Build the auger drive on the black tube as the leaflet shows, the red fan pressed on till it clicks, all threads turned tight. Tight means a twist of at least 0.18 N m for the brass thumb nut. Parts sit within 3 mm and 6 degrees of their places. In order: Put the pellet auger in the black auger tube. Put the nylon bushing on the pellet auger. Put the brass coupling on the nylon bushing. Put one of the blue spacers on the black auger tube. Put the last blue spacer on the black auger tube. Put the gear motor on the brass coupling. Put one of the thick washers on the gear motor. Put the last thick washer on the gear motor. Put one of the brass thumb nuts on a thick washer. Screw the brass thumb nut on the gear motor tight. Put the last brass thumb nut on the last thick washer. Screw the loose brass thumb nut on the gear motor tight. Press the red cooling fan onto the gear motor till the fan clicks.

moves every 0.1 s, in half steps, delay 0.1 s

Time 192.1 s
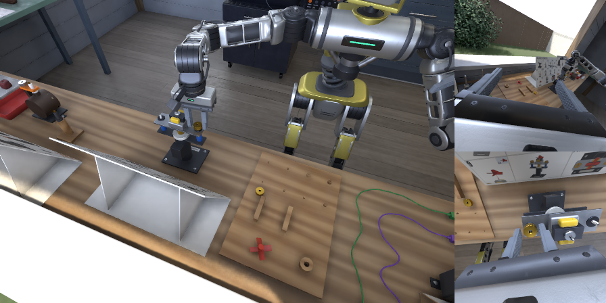C550 R478636389500600500401500515036e483602458 L622590357409507460459491591110e684655396

R500500500500392500500
R500500500500392500500
R500500500500392500500
R500500500500390500500
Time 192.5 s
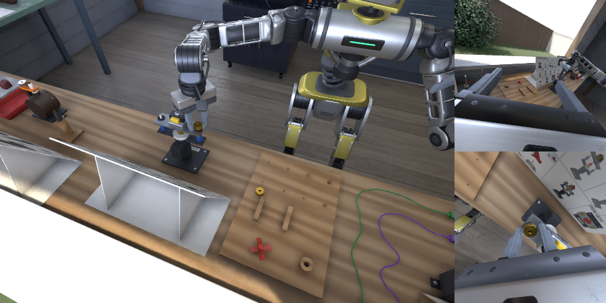C550 R478636389500600500422500438036e483602458 L622590357409507460459491591110e684655396

R500500500500390500500
R500500500500392500500
R500500500500392500500
R500500500500392500500
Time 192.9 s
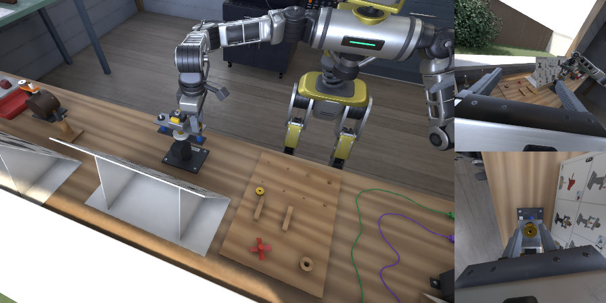C550 R478636389500600500493500400036e483602458 L622590357409507460459491591110e684655396

R500500500500392500500
R500500500500404500500
R500500500500426500500
R500500500500454500500
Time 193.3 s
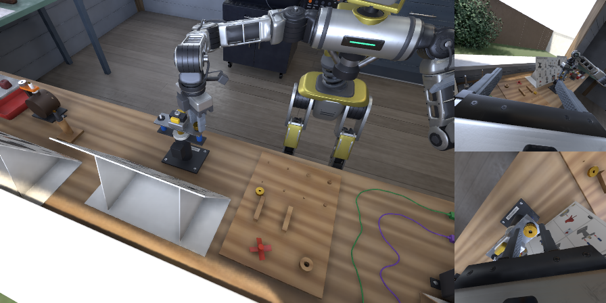C550 R478636389500600500566500425036e483602458 L622590357409507460459491591110e684655396

hold
R500500500500496500500
hold
R500500500500500500484
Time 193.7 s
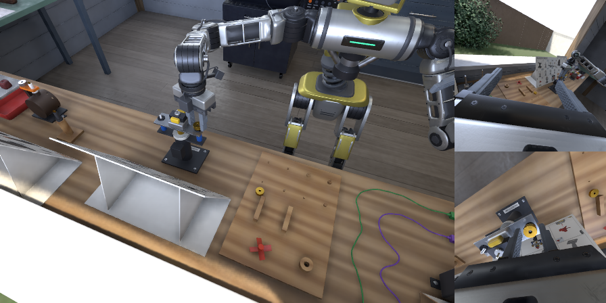C550 R478636389500600500580500440036e483602458 L622590357409507460459491591110e684655396

hold
hold
hold
R500500500500512500500
